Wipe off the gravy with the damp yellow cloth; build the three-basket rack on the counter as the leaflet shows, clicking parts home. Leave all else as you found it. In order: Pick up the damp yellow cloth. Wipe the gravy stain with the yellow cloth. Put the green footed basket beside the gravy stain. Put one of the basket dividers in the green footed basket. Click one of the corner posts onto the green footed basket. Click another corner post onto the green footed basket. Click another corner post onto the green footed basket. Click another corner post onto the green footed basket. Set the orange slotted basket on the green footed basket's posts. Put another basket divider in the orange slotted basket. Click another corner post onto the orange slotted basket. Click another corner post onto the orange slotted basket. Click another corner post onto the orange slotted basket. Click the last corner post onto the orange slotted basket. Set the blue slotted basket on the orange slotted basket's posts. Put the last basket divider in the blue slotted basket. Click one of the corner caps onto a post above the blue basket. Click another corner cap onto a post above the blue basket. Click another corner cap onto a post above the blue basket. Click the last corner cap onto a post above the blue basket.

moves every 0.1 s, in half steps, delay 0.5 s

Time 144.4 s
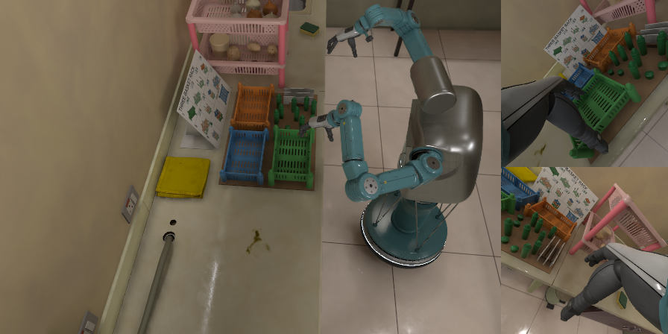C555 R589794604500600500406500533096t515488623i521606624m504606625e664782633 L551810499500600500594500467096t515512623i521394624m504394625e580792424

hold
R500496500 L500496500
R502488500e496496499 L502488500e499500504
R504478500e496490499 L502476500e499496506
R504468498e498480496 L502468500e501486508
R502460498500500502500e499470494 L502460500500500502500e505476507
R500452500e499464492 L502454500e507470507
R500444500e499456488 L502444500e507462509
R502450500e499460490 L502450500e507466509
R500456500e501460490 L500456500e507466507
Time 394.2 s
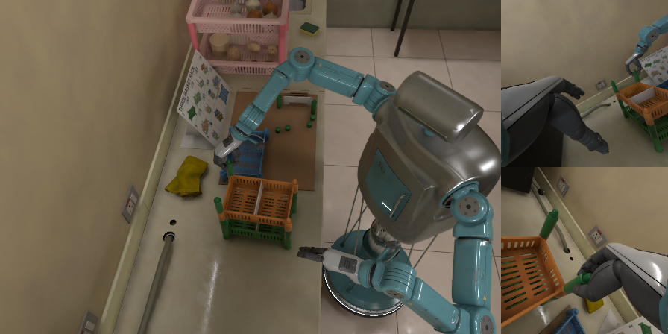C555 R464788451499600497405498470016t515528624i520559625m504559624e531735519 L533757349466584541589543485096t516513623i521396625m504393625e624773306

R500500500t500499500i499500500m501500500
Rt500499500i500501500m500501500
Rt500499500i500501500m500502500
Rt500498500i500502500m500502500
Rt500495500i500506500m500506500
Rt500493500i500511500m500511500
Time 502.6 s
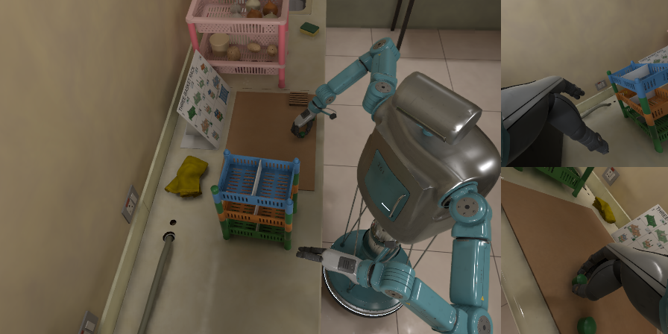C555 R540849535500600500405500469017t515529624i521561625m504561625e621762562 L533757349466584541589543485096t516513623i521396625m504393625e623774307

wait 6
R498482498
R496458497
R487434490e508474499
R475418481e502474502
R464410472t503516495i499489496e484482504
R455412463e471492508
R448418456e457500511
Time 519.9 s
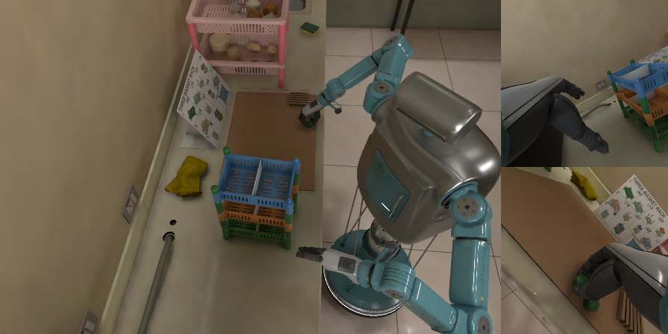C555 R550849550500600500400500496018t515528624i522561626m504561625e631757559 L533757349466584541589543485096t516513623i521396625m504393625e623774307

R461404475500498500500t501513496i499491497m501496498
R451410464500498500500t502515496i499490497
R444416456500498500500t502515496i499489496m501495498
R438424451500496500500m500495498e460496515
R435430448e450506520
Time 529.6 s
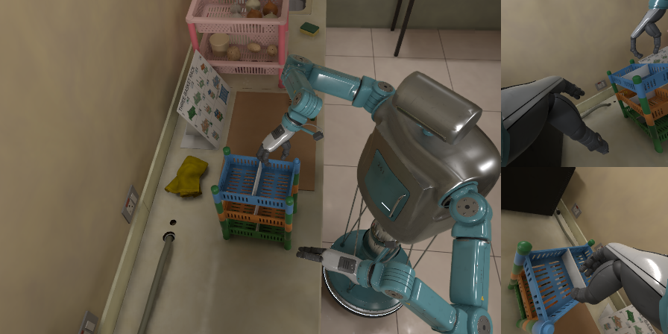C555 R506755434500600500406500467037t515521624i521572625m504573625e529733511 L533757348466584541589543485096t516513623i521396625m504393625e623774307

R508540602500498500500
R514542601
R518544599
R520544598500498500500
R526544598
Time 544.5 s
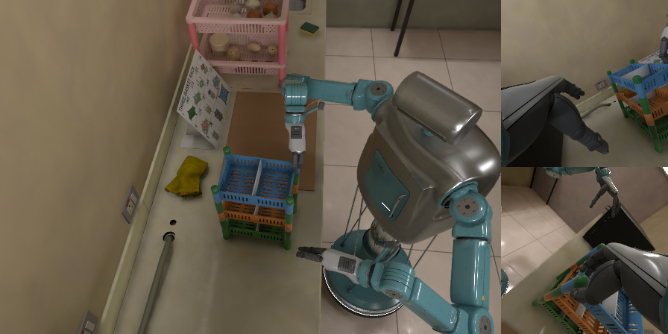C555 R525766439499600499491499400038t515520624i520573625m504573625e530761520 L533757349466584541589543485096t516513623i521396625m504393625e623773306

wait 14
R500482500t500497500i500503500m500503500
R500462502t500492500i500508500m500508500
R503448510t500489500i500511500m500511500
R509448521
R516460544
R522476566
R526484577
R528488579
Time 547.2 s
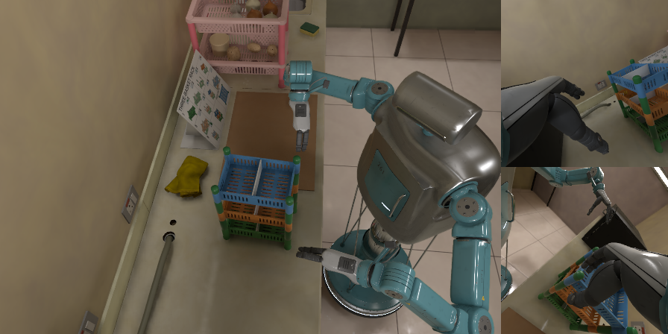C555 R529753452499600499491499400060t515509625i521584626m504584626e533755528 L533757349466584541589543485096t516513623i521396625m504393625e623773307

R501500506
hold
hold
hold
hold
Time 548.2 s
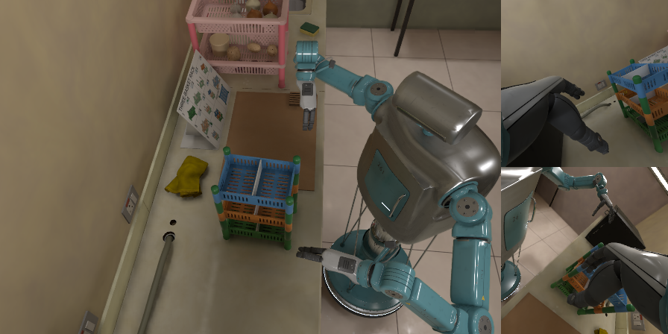C555 R536751470499600499491499400060t515509625i521584626m504584626e544754543 L533757349466584541589543485096t516513623i521396625m504393625e623773306

hold
hold
hold
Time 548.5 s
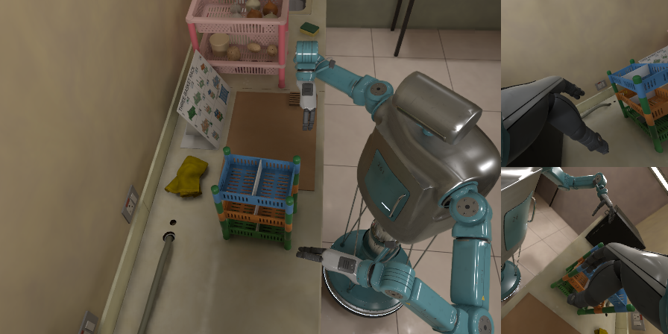C555 R535751470499600499491499400060t515509625i521584626m504584626e544754543 L533757349466584541589543485096t516513623i521396625m504393625e623773306

hold
hold
hold
hold
hold
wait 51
done
